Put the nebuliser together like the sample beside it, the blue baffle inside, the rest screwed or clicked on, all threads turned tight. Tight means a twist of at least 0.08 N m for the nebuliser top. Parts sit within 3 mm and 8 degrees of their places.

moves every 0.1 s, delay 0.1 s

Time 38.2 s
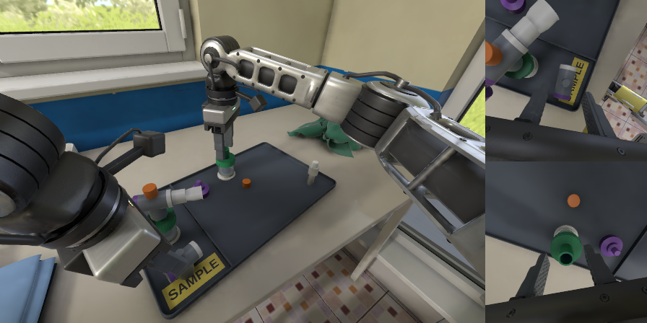C536 R488569356498600501474500403060e550530320 L473570289523594525574500433048e390532267 E485536

R498471495504477506500 L500501500
R496481493506467508500
R496492492508462509500
R495497491510460510500
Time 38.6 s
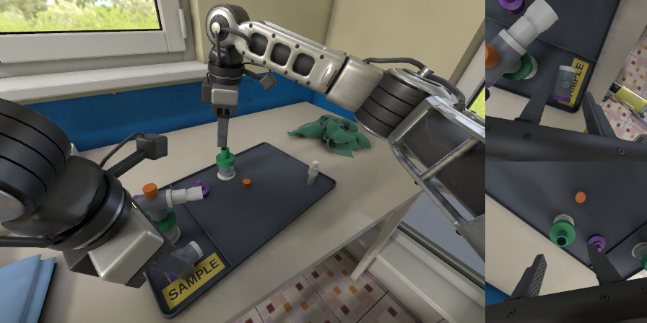C536 R487558354486599505512507401060e554526320 L473570289523594526574500433048e390533268 E485536

R495500491512459510500
R495499491514459509500
R495499491517460508500
R495499491518461508500
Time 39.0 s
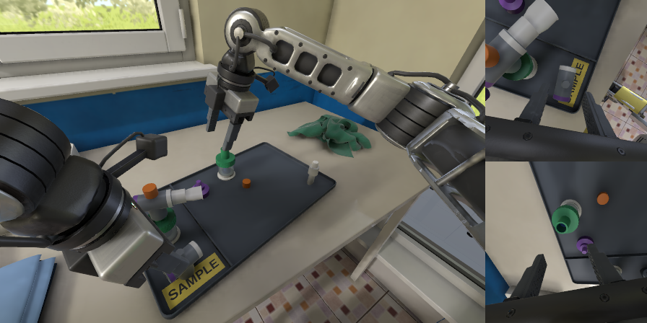C536 R485558350468594510564529429060e564531319 L473570289523594526574500433048e390533268 E485536

R495499491520462507500
R495499491522462506500
R495498491524463506500
R496499491525464506500
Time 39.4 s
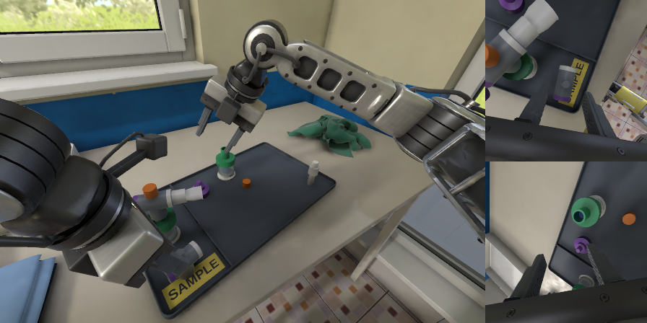C536 R482557346451586515585551486060e572536317 L473570289523594526574500433048e390533268 E485536

R496499491527466505500
R496498491528467504500
R496498491530468503500
R496501491531469503500
